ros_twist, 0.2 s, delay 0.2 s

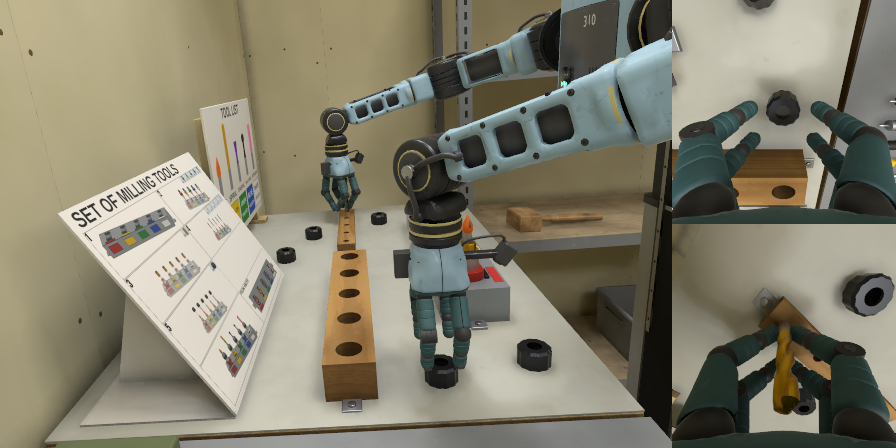R 548 -408 49, 0 0 -100, -71 70 0, 6, tips 18 -11 130, 19 12 130, -19 5 128, -19 -6 128. L 401 301 53, 0 0 -100, -1 100 0, 50, tips 19 33 131, 19 -33 131, -19 -33 131, -19 33 131. Base. Camera 474 827 376, 7 -95 -29, -100 -5 -9

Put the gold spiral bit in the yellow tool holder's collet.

right_twist: {linear: {x: -0.042, y: 0.079, z: 0.121}, angular: {x: 0.00, y: 0.00, z: 0.00}}
right_gripper: {position: 0.000}
right_thumb: {thumb_x: 0.000, thumb_y: 0.000, thumb_z: 0.000}
right_index: {index_x: 0.000, index_y: 0.000, index_z: 0.000}
right_middle: {middle_x: 0.000, middle_y: 0.000, middle_z: 0.000}
right_ring: {ring_x: 0.000, ring_y: 0.000, ring_z: 0.000}
left_twist: {linear: {x: 0.000, y: 0.000, z: 0.000}, angular: {x: 0.00, y: 0.00, z: 0.00}}
left_gripper: {position: 0.051}
left_thumb: {thumb_x: 0.000, thumb_y: 0.000, thumb_z: 0.000}
left_index: {index_x: 0.000, index_y: 0.000, index_z: 0.000}
left_middle: {middle_x: 0.000, middle_y: 0.000, middle_z: 0.000}
left_ring: {ring_x: 0.000, ring_y: 0.000, ring_z: 0.000}
cmd_vel: {linear: {x: 0.000, y: 0.000}, angular: {z: 0.00}}
